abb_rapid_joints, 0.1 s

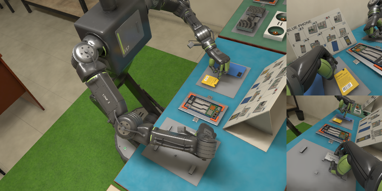R joints 53 21 -43 51 86 -99 -65, 481 -152 16, -40 -2 -92, -4 100 0, 13, tips 18 27 107, 18 65 108, 7 45 65, -10 42 58, -22 41 53. L joints 2 51 -25 124 29 -36 40, 440 167 63, 27 -40 -87, -91 20 -37, 0, tips 21 -44 80, 17 -48 125, 6 -44 74, -10 -40 66, -22 -39 59. Torso joints 466. Base. Camera 750 -621 1010, -47 43 -77, 81 56 -18
T_ROB_R: MoveAbsJ [53.0,20.8,-43.2,51.0,86.5,-99.3,-65.4], vmax, fine, tool0;
T_ROB_R: g_MoveTo 12.8;
T_ROB_R: Set_thumb [18.0,26.9,106.9];
T_ROB_R: Set_index [17.8,64.9,108.0];
T_ROB_R: Set_middle [6.7,44.5,64.9];
T_ROB_R: Set_ring [-10.2,41.9,58.0];
T_ROB_R: Set_little [-21.6,41.0,52.8];
T_ROB_L: MoveAbsJ [2.0,51.3,-25.1,124.1,29.1,-35.8,40.4], vmax, fine, tool0;
T_ROB_L: g_MoveTo 0.0;
T_ROB_L: Set_thumb [21.4,-43.6,80.4];
T_ROB_L: Set_index [17.5,-47.7,124.5];
T_ROB_L: Set_middle [6.2,-43.7,74.3];
T_ROB_L: Set_ring [-9.5,-40.3,65.9];
T_ROB_L: Set_little [-22.1,-38.5,59.4];
Set_torso [465.6];
Set_base [0.0,0.0,0.0];

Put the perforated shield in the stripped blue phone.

T_ROB_R: MoveAbsJ [50.8,23.3,-41.3,58.9,87.6,-95.8,-55.4], vmax, fine, tool0;
T_ROB_R: g_MoveTo 10.0;
T_ROB_R: Set_thumb [17.8,28.4,105.5];
T_ROB_R: Set_index [18.5,61.3,106.4];
T_ROB_R: Set_middle [6.7,43.7,67.0];
T_ROB_R: Set_ring [-10.3,41.7,59.3];
T_ROB_R: Set_little [-21.6,40.4,54.5];
T_ROB_L: Set_thumb [21.4,-43.7,80.3];
T_ROB_L: Set_index [17.2,-47.4,124.0];
T_ROB_L: Set_middle [6.2,-43.4,74.3];
T_ROB_L: Set_ring [-9.6,-40.1,66.3];
T_ROB_L: Set_little [-22.1,-38.5,60.1];
Set_base [0.0,-0.1,0.0];
